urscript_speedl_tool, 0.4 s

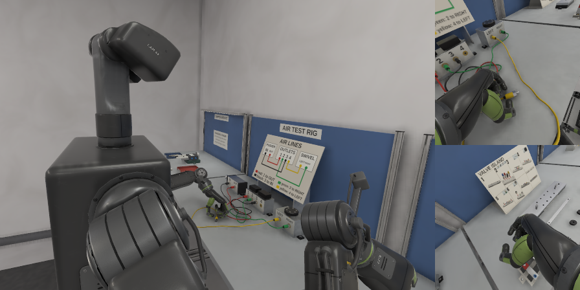R 326 313 396, 29 66 70, 81 21 -54, 12, tips 17 28 107, 17 66 108, 6 43 74, -10 40 66, -22 39 60. L 15 528 955, -6 90 -43, -99 -2 10, 12, tips 17 -28 106, 17 -66 108, 6 -44 74, -10 -40 66, -21 -39 59. Base. Camera 535, 1 18 98, 100 -4 0

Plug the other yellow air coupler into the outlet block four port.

speedl(in_tool([-0.001, 0.000, -0.001, 0.00, 0.00, 0.00]), a=5) # right
rq_move(223) # right
set_thumb([0.000, 0.000, 0.000]) # right
set_index([0.000, 0.000, 0.000]) # right
set_middle([0.000, 0.000, 0.000]) # right
set_ring([0.000, 0.000, 0.000]) # right
set_little([0.000, 0.000, 0.000]) # right
speedl(in_tool([-0.008, -0.001, 0.031, 0.00, 0.00, 0.00]), a=5) # left
rq_move(222) # left
set_thumb([0.000, 0.000, 0.000]) # left
set_index([0.000, 0.000, 0.000]) # left
set_middle([0.000, 0.000, 0.000]) # left
set_ring([0.000, 0.000, 0.000]) # left
set_little([0.000, 0.000, 0.000]) # left
set_base([0.000, 0.000, 0.000])
